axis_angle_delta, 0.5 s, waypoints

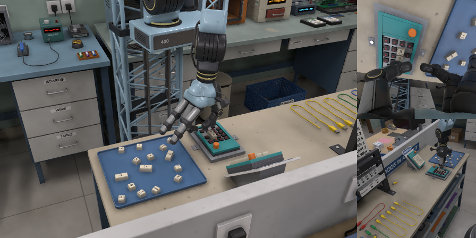R 585 -159 61, 0 -8 -100, 6 -99 8, 17, tips 0 -22 160, 30 124 157, 0 18 160, -30 125 157. Camera 1317 -691 686, -71 44 -55, 52 86 1

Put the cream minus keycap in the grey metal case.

position: -0.4 -7.4 1.1; rotation: -0.01 0.00 1.00 37.7; gripper: 1.6; thumb: 0.0 0.1 -0.2; index: 0.0 0.0 0.0; middle: 0.0 0.0 0.0; ring: 0.0 0.0 0.0
